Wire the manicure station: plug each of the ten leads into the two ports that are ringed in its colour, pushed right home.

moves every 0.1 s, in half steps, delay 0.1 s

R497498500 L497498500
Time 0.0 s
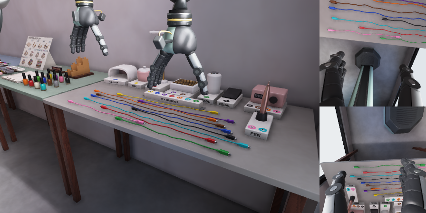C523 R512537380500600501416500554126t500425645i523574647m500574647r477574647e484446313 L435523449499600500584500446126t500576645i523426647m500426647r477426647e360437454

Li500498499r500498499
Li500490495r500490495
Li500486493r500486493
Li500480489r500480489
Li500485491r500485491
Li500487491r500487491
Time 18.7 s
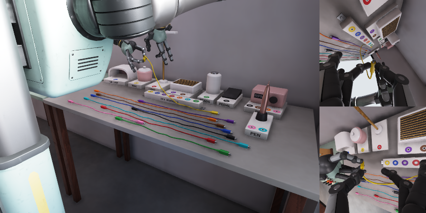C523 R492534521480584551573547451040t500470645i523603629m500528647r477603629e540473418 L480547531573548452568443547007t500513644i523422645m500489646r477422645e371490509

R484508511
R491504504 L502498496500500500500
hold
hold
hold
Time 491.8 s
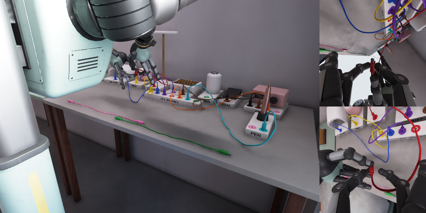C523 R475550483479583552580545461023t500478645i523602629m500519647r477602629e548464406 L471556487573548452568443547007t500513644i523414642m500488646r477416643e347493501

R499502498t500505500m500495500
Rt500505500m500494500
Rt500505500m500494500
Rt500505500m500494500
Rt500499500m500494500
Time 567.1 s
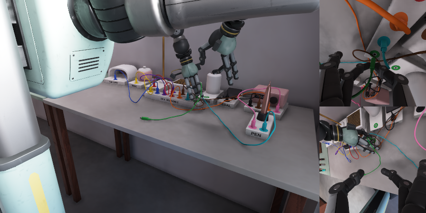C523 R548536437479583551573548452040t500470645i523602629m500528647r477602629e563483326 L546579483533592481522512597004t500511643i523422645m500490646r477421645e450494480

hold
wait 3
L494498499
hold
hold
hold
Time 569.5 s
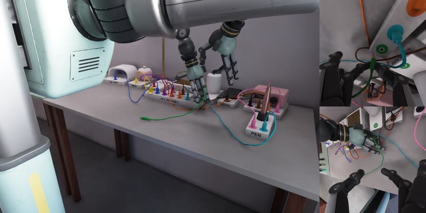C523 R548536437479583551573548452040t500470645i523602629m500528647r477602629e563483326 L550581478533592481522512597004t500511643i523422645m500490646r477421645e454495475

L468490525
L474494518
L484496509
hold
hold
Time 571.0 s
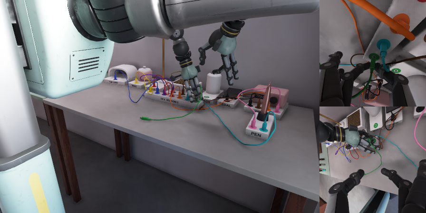C523 R548536437479583551573548452040t500470645i523602629m500528647r477602629e563483326 L546582482533592481522512597004t500511643i523422645m500489646r477421645e450496479

L494522499
L494526499
L494524499
L493522497
hold
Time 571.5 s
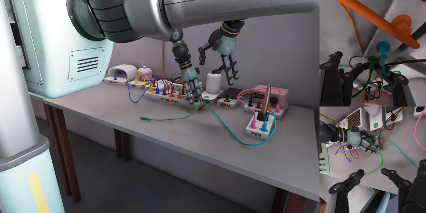C523 R548536437479583551573548452040t500470645i523602629m500528647r477602629e563483326 L545585483534592481522512597004t500510642i523422645m500489646r477421645e451498479

hold
L495508496
L495498496
L498496497
hold
hold
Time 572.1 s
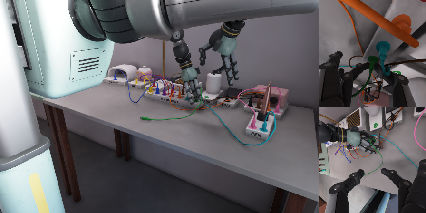C523 R548536438479583551573548452040t500470645i523602629m500528647r477602629e563483326 L546584483533592481522512597004t500510642i523422645m500488646r477421645e451498478

L496496498
hold
hold
Lt500468479i500498499m500550456r500498499
Lt500484492i500488494m500532480r500489494
Lt500505501i500481488m500502497r500485491
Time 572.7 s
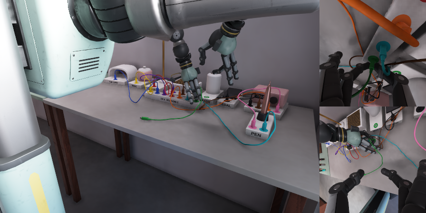C523 R548536437479583551573548452040t500470645i523602629m500528647r477602629e563483326 L546584483533592481522512597005t500510643i523419644m500488646r477418644e451497479

Lt500513502i500484490m500490500r500482488
Lt500514502i500487491m500488500r500485488
Lt500514502i500491493m500488501r500490492
Lt500511502i500494495m500495501
Lm500499500
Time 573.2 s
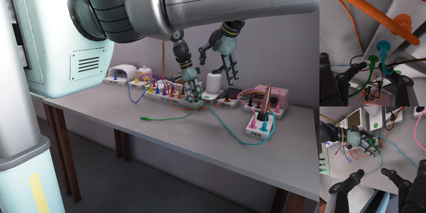C523 R548536437479583551573548452040t500470645i523602629m500528647r477602629e563483326 L546584482533592481522512597030t500524645i523400631m500477646r477399630e451497479

Lm500502500
Lt500502500
L491492501t500500499
L483480504t500499500
L475462513t500498500
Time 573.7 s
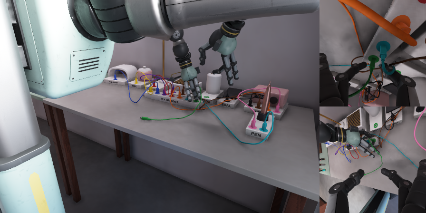C523 R548536437479583551573548452040t500470645i523602629m500528647r477602629e563483326 L545583483533592481522512597033t500528645i523398629m500478647r477398629e450497479

L468448525t500497500
L469440543t500497500
L478438562t500497499
L485428555501500502500t500497499
L487406531502500503500
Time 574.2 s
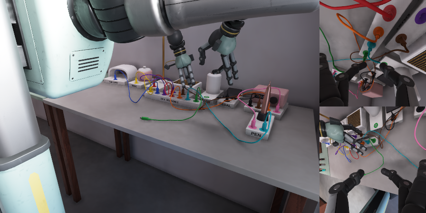C523 R548536437479583551573548452040t500470645i523602629m500528647r477602629e563483326 L539569494533592481522512597029t500525645i523398629m500478647r477398629e444489486

L474400498505502507500t500499500e492432499
L449414470506504508500e467434519
L426444447505504511500
L415472435505504511500
L412488427505504511500e446468528
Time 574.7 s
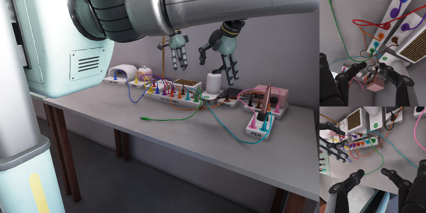C523 R548536437479583551573548452040t500470645i523602629m500528647r477602629e563483326 L525548487525596485524509597028t500524645i523398629m500478647r477398629e433473493

L412496423505504511500e455468519
L410500421505504511500e462468512
L413506424505504511500e470470506
L415520428505504511500e481482504
L419536430505504511500e493504505
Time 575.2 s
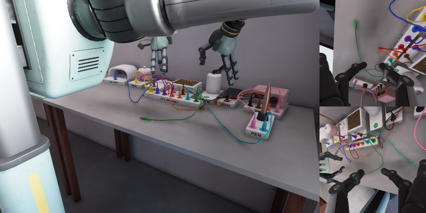C523 R548536437479583551573548452040t500470645i523602629m500528647r477602629e563483326 L503549468517598490526505596028t500524645i523398629m500478647r477398629e423465496

L426554437505504511500
L437572444505504511500
L444588449504504512500
L453596457505504511500
L467592470505504511500
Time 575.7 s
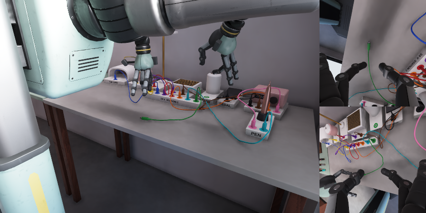C523 R548536437479583551573548452040t500470645i523602629m500528647r477602629e563483326 L485570452505600495529503596028t500524645i523398629m500478647r477398629e426474497

L477580482504504509500
L488562489503502505500e526532489
L494548495502502503500
L497532500
L497518500
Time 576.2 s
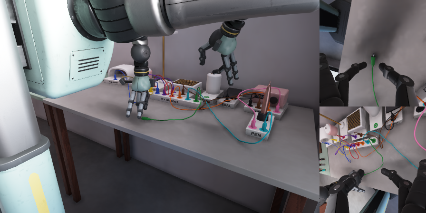C523 R548536437479583551573548452040t500470645i523602629m500528647r477602629e563483326 L482586449500600498532502595028t500524645i523398629m500478647r477398629e433482494

L497508500
hold
hold
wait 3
L500498500
hold
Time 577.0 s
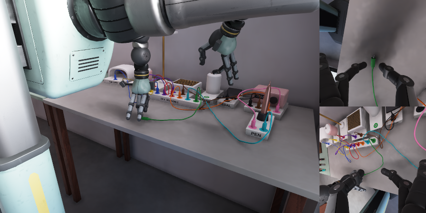C523 R548536437479583551573548452040t500470645i523602629m500528647r477602629e563483326 L482588449500600498532502595028t500524645i523398629m500478647r477398629e433484494

hold
hold
L497506500t500497500m500503500
L497512500t500495500m500505500
L499516498500498500500
L499516498t500497499m500505498
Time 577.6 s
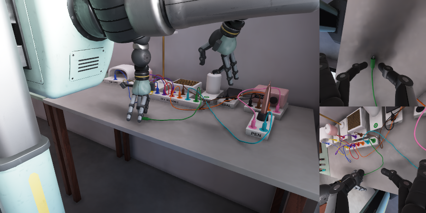C523 R548536437479583551573548452040t500470645i523602629m500528647r477602629e563483326 L482589449500600498531502595022t500521645i523398629m500481647r477398629e434485494

L497518500t500487495i500503503m500519492r500504504
L497518500t500499500i500500499m500501500r500499500
L497514500t500493498i500502501m500509497r500503502
L497508500t500504502i500498498m500490504r500499499
Lt500504502m500491503r500497498
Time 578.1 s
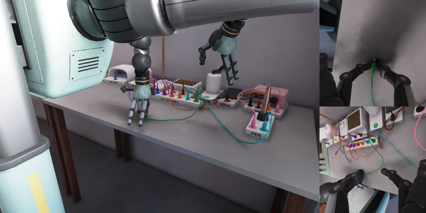C523 R548536437479583551573548452040t500470645i523602629m500528647r477602629e563483326 L482594449500600498531502595007t500515643i523399630m500490644r477402633e434488494

L497502500t500505503m500490504r500496496
Lt500505503m500496502
Lm500499500
Lt500501501m500502500
Lt500497501m500506500
Lt500496500
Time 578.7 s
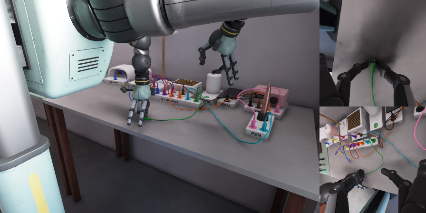C523 R548536437479583551573548452040t500470645i523602629m500528647r477602629e563483326 L482594449500600498531502595016t500516645i523397629m500482647r477398629e434488494

Lt500496501m500506500
Lt500495500m500506500
Lt500498499i500501501m500505498r500500501
Lt500495498i500504503m500509496r500503503
Lt500492496i500506505m500513493r500506505
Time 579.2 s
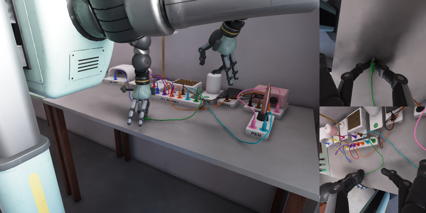C523 R548536437479583551573548452040t500470645i523602629m500528647r477602629e563483326 L482594449500600498531502595008t500513646i523397629m500488648r477397629e434488494

Li500506505r500506505
Lt500491496i500506505m500513494r500506505
Li500506505m500512495r500506505
Li500507505r500507505
Li500507504r500507505
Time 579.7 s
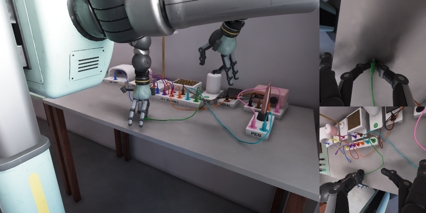C523 R548536437479583551573548452040t500470645i523602629m500528647r477602629e563483326 L482594449500600498531502595007t500513645i523406636m500489646r477406636e434488494

R496502498 L498500497i500507504r500507504
R488522489501504504500 L496488498i500507504r500506504
R480540485500508510500 L499474498499502498500i500507504r500505503
R477534492500506507500 L504456499494508492500i500507504r500505503
R479518505 L514442502490518482500i500506503r500502501
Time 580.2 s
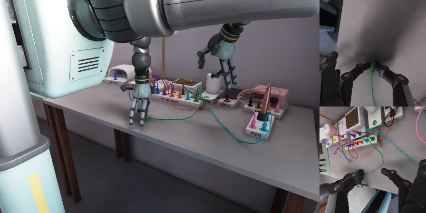C523 R546542435477583552569551449040t500470645i523602629m500528647r477602629e562486323 L483591449501600498532502595007t500513644i523417643m500489646r477415642e432486495

R484506509 L532432504487528470500
L549432504484536463500r500501500e435480533
L562436505483538458500e437490529
R498498497501502502500 L571442504486538456500i500501500r500502501
L574448502489536454500r500503501
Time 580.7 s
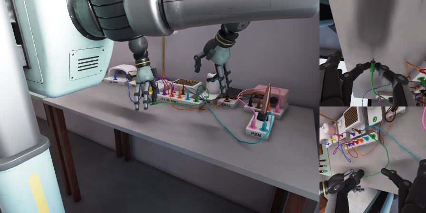C523 R543544437477583552569551449040t500470645i523602629m500528647r477602629e563485324 L494575449525595482556501583007t500513644i523421645m500489646r477418643e419481502

R499498498500500500500 L574448502492536450500
L576450503493534449500
L576452503497532446500r500502501
L577458498499528447500
L576464490499526447500e503542500
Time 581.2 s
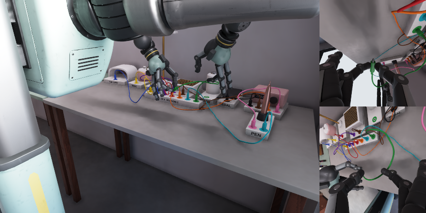C523 R544544437477582552569552449040t500470645i523602629m500528647r477602629e563485324 L516561450555575463575476562007t500513644i523422645m500489646r477421644e410487506

L567474485501522453500
L556484483503516459500
L539494480501510470500
L525500483501506480500
L514502488
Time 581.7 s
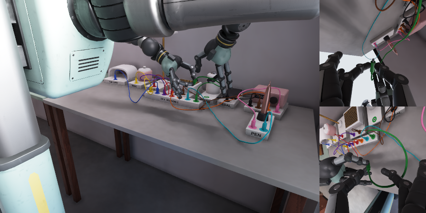C523 R544544436477582552569552449040t500470645i523602629m500528647r477602629e563486324 L533555446572550452569446548007t500513644i523422645m500489646r477422645e412498505

L506500491
L501498494
hold
hold
R492508503502498499500t500502500m500498500
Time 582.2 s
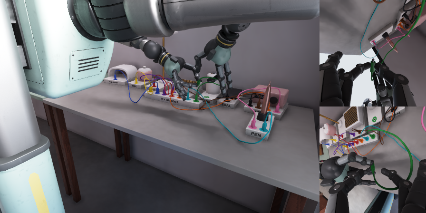C523 R544544436477582552569552449040t500470645i523602629m500528647r477602629e563486324 L536555444573548452568444547007t500513644i523422645m500489646r477422645e414500504

R489516505503498500500t500505500m500494500
R487520506504498502500
R490518507504498502500t500505500m500494500
R489520508t500505500m500494500
R486520508t500505500m500494500
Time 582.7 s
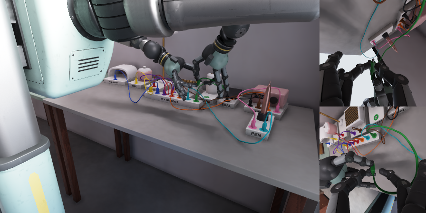C523 R542548438476581554569553451030t500475645i523602629m500522647r477602629e563487324 L536555444573548452568444547007t500513644i523422645m500489646r477422645e414500504

R489514505t500505500m500494500
R494506502t500505500m500494500
Rt500505500m500494500
Rt500505500m500494500
R497498500t500505500m500494500
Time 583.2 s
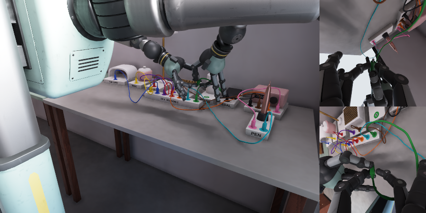C523 R540551439475581554569554451013t500482645i523602629m500513647r477602629e563487326 L536555444573548452568444547007t500513644i523422645m500489646r477422645e414500504

Rt500505500m500497500
Rt500501500m500497499
Rt500517492i500497502m500472485r500497503
Rt500532481i500494505m500454465r500494505
Rt500541470i500494505m500446446r500494505
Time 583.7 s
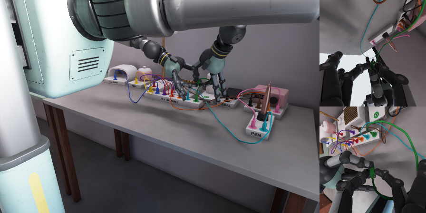C523 R540551439475581554569553451006t500486645i523601631m500509647r477601630e563487326 L536555444573548452568444547007t500513644i523422645m500489646r477422645e414500504

Ri500494505r500494505
Rt500538472i500494505m500447447r500494505
Ri500493505r500493505
Ri500493504r500494504
Ri500493504
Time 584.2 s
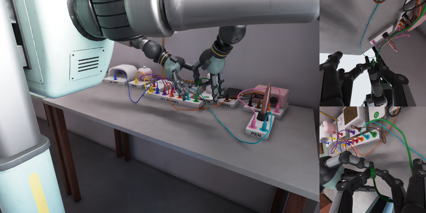C523 R540551439476581554569553451004t500488643i523592638m500510647r477591638e563487326 L536555444573548452568444547007t500513644i523422645m500489646r477422645e414500504

R497496500500498500500i500493504r500495503
Ri500493504r500495503
Ri500493504r500495503
hold
Ri500496502r500497501
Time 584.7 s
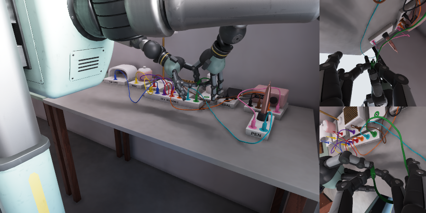C523 R540551440475581553569553452004t500488643i523582644m500510647r477585642e563487326 L536555444573548452568444547007t500513644i523422645m500489646r477422645e414500504

hold
Rr500498501 Lt500493497m500509497
Ri500498500r500496502 Lt500498499m500503499
Lt500501500m500499500
hold
Lt500501500m500499500
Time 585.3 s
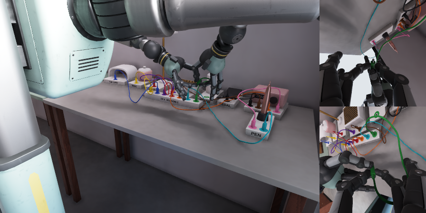C523 R540551440475581553569553452004t500488643i523578645m500510647r477580644e563487326 L536555444573548452568444547008t500514645i523422645m500488647r477422645e414500504

Lt500501500m500499500
R497498500 Lt500503500m500497500
Lt500507500i500492496m500493500r500492496
Lt500512500i500486493m500490500r500486492
Lt500512500i500486492m500488500r500483490
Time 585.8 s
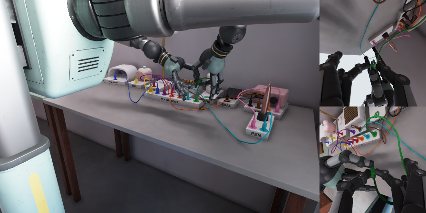C523 R540551440475581554569554452004t500488643i523578645m500510647r477579645e563487326 L536555444573548452568444547018t500519645i523419643m500483647r477419644e414500504

Lt500509500i500487491r500487491
Li500488491m500494500r500489492
Lr500492494
Lr500494495
Li500497497
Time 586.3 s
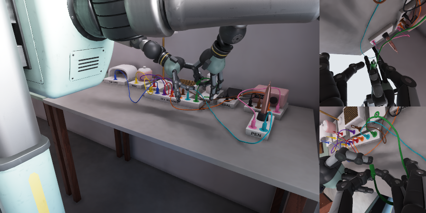C523 R540551440475581554569554452004t500488643i523578645m500510647r477579645e563487326 L536555444573548452568444547039t500529645i523401632m500472647r477400632e414500504

hold
R498498497 L496498501r500497497
R503494490 L487492506
R512488486500502500500 L478484513r500496496
R526486502495514506500 L470472523
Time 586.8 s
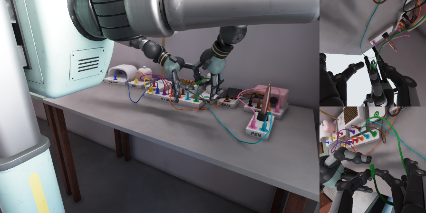C523 R541551438475581554569554452004t500488643i523578645m500510647r477579645e563487324 L535555445573548452568444547040t500529645i523398629m500472647r477400632e411499505

R533488523489530515500e509478533 L466462536r500496496
R535492554482546523500e520468564 L473450548502502499500r500496496
R533496575478560528500 L481444550
R524504583477566530500 L477442543513502501500
R523504584479568529500 L462448536529502504500
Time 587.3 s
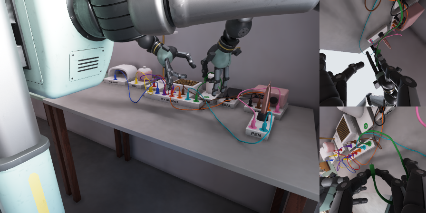C523 R550549450479584550534555423004t500488643i523578645m500510647r477579645e567481342 L528543456573548452568443546040t500529645i523398629m500472647r477401632e402490508

R521502586479570529500 L447460532548504506500e473406497
R520502584482572530500 L434478532561506511500
R521504586483572529500 L428490533566508515500
R523504584482572527500 L428496533565510516500
R521506586484572526500e484496602 L428498533564512518500
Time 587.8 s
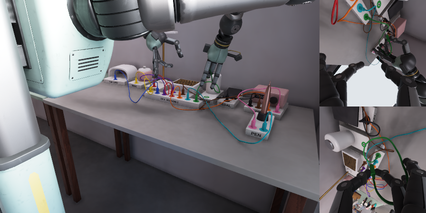C523 R556551471486587547471541414004t500488643i523578645m500510647r477579645e568478363 L514536465567570475574434515040t500529645i523398629m500472647r477401632e396469506

R520514584486572525500e476500602 L428502533564512521500
R520528577488572525500 L429502531564514521500
R517544566488574525500 L430502529563514524500
R514562551489576522500 L429504531564514528500e539426451
R508572536491572521500 L430504529561514531500
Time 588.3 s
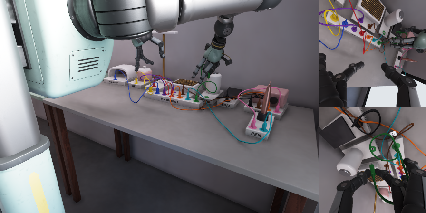C523 R562558493492591541415516450004t500488643i523578645m500510647r477579645e562481389 L495537475552584514583453470040t500529645i523398629m500472647r477401632e397449498

R501568516494562519500 L430504529559514532500
R499556506496552515500 L432504528556512534500
R499544498497538510500 L440504525549510532500
R499530498499524506500 L452504519540508526500e562466439
R497518500500512503500 L463504514528506519500e550468443
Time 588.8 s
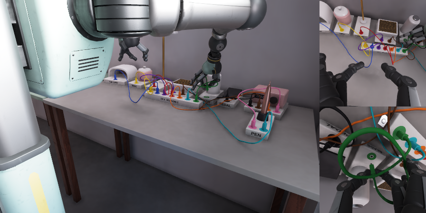C523 R563575498499593537400497502004t500488643i523578644m500510647r477579645e558493398 L476537485531578555584505446040t500529645i523398629m500472647r477401632e414432479

R497508500 L474502511518504515500e533478457
R497502500 L481500508509502509500
L488500504
hold
L496500501
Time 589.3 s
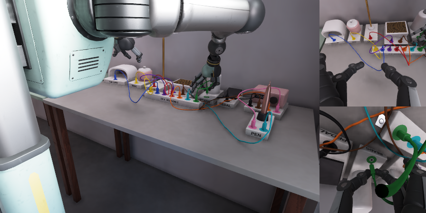C523 R563577498499593537400496506004t500488643i523578644m500510647r477579645e558494399 L470538488526573563581519444040t500529645i523398629m500472647r477401632e418429473

hold
hold
hold
hold
hold
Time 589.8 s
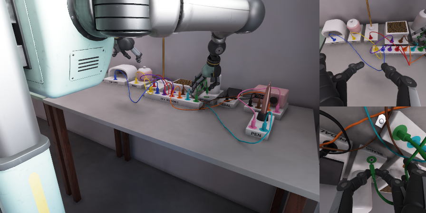C523 R563578498499593537400497506004t500488643i523578644m500510647r477579645e558494399 L470538488526573563581519445040t500529645i523398629m500472647r477401632e417429474

hold
hold
hold
R500502497502498506500
R502504496503494515500
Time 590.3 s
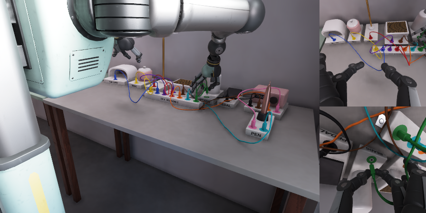C523 R563578498497593538400495505004t500488643i523578644m500510647r477579645e558494398 L470538488526573563581519445040t500529645i523398629m500472647r477401632e417429474

R504506495503492518500
R500506497500494514500
R497504500500498507500
R496506498
R498508497
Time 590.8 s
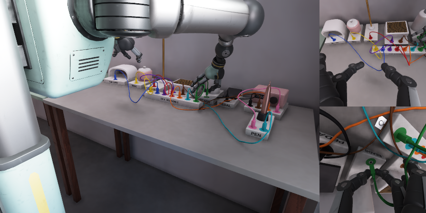C523 R564580498486591538401484501004t500488643i523578645m500510647r477579645e558496399 L470538488526573563581519445040t500529645i523398629m500472647r477401632e417429474

R498510497
R499514498
R498516497
R497520495
R497526495
